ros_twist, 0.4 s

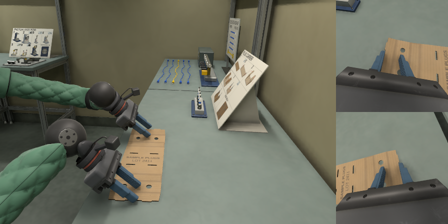R 897 -118 17, 70 13 -70, 12 -99 -6, 38. L 856 199 28, 68 25 -69, 13 -97 -21, 40. Base. Camera 1050 -593 430, -14 92 -38, 99 15 2

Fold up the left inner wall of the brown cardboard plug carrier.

right_twist: {linear: {x: 0.000, y: 0.000, z: 0.000}, angular: {x: 0.00, y: 0.00, z: 0.00}}
right_gripper: {position: 0.036}
left_twist: {linear: {x: -0.008, y: 0.055, z: -0.007}, angular: {x: -0.48, y: -0.06, z: -0.01}}
left_gripper: {position: 0.036}
cmd_vel: {linear: {x: 0.000, y: 0.000}, angular: {z: 0.000}}
